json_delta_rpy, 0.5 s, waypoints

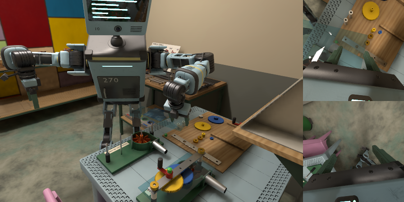R 394 -389 931, 1 0 -100, -81 -58 -1, 110. L 490 311 862, -36 26 -89, 58 82 1, 65. Base. Camera 1263 96 1308, -91 9 -40, 9 100 2

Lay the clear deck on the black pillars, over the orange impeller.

{"right": {"position": {"x": -0.1, "y": 0.1, "z": 0.3}}, "left": {"position": {"x": -21.4, "y": -99.3, "z": 22.2}, "rotation": {"roll": -0.1, "pitch": 0.3, "yaw": 50.5}, "grip": 0.52}, "base": {"forward": -0.1, "left": 0.1, "turn_left": 0.0}}
